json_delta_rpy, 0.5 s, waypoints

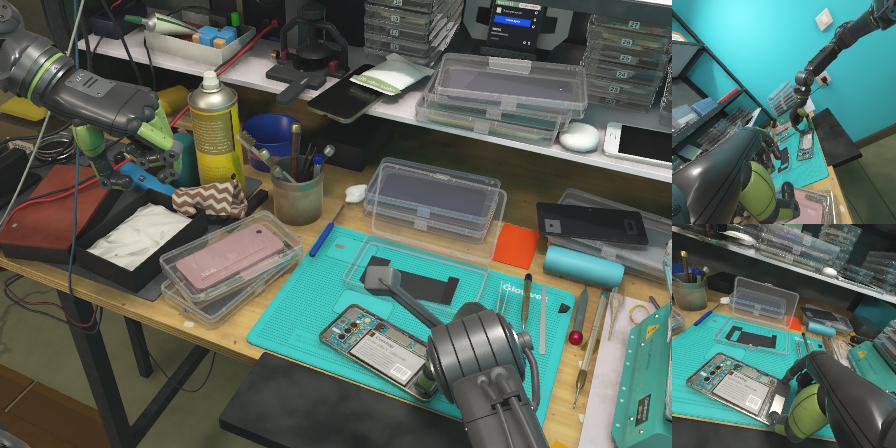R 450 -344 33, 10 33 -94, 97 -23 3, 26, tips 15 19 124, 15 76 125, 7 45 65, -10 41 58, -22 41 52. L 420 -17 197, 5 -33 -94, -17 93 -33, 20, tips 17 -23 106, 17 -71 108, 6 -44 74, -10 -40 66, -21 -39 60. Camera -55 -448 642, 71 32 -63, 41 -91 0

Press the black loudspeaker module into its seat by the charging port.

{"right": {"position": {"x": 3.4, "y": 3.8, "z": -6.1}, "rotation": {"roll": 0.9, "pitch": -0.7, "yaw": 0.0}, "grip": 0.11, "thumb": {"thumb_x": 0.1, "thumb_y": 3.8, "thumb_z": -0.5}, "index": {"index_x": -0.2, "index_y": -4.8, "index_z": -0.4}, "middle": {"middle_x": 0.0, "middle_y": 0.1, "middle_z": 0.0}, "ring": {"ring_x": -0.1, "ring_y": -0.6, "ring_z": 0.6}, "little": {"little_x": 0.3, "little_y": 0.0, "little_z": -0.1}}, "left": {"position": {"x": -0.1, "y": 0.1, "z": 0.1}, "thumb": {"thumb_x": -0.3, "thumb_y": 0.0, "thumb_z": 0.1}, "index": {"index_x": 0.0, "index_y": -0.1, "index_z": 0.0}, "middle": {"middle_x": 0.0, "middle_y": 0.0, "middle_z": 0.1}, "little": {"little_x": 0.7, "little_y": -0.2, "little_z": -0.4}}}
